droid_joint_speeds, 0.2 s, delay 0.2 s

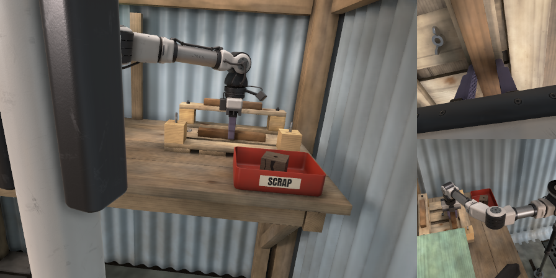R joints -30 97 97 80 -98 -85 26, 825 -100 845, -1 0 -100, -97 -26 1, 32. Torso joints 578. Base. Camera -11 -298 1091, 91 30 -30, 33 -94 7

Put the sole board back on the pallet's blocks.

[0.00, 0.17, -0.20, -0.05, -0.13, -0.23, 0.02, 1.00, 0.003, 0.000, 0.000, 0.00]
